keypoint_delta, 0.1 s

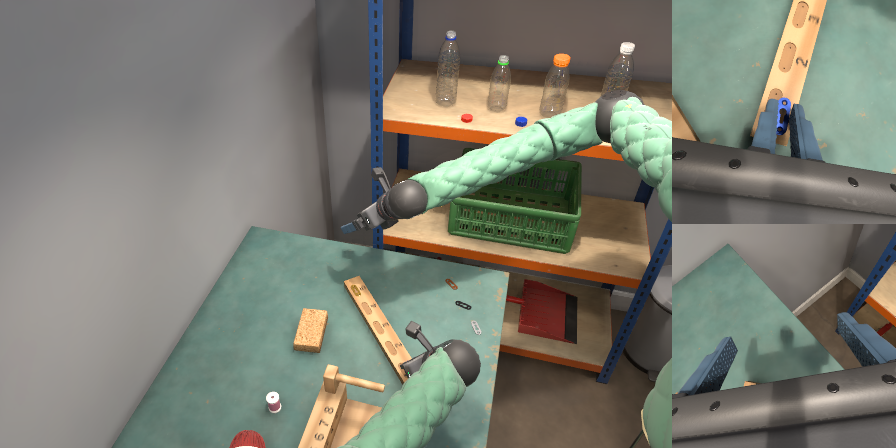R 14 964 1101, -49 70 53, 73 0 68, 110. L 108 1067 725, -30 78 54, 88 1 48, 14. Camera 1120, -4 66 75, 100 6 0

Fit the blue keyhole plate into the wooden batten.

R500500500 L485506492509501500515501509
